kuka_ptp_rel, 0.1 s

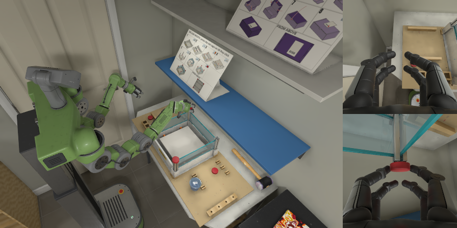R joints -21 39 24 45 18 -60 -75, 811 87 217, 77 31 -56, -37 93 1, 38, tips 18 -26 147, 18 28 147, -18 11 143, -18 -12 143. L joints 34 -24 84 67 57 -112 100, 542 402 229, 64 0 -77, 1 -100 0, 18, tips 18 17 147, 18 -17 147, -18 -17 146, -18 17 146. Torso joints 692. Base. Camera 117 -812 1240, 36 61 -70, 86 -51 0

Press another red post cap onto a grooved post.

R: PTP_REL {A1 -0.05, A2 -0.13, A3 -0.09, A4 0.02, A5 -0.25, A6 0.27, A7 -0.09}
R: GRIP(23.0)
L: GRIP(18.2)
